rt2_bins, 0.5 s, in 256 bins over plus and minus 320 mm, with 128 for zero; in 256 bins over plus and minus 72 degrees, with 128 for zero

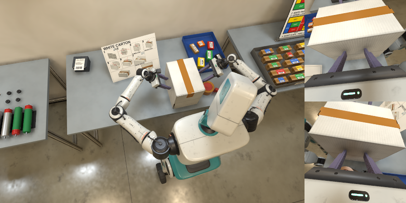R 490 -216 155, 6 69 -72, 100 -9 0, 70. L 512 23 155, -6 -70 -71, -100 9 0, 70. Base. Camera -86 336 1264, 40 -13 -91, -29 -96 1

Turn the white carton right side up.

0 128 128 147 130 129 128 116 128 128 148 127 130 128 115 128 128 128
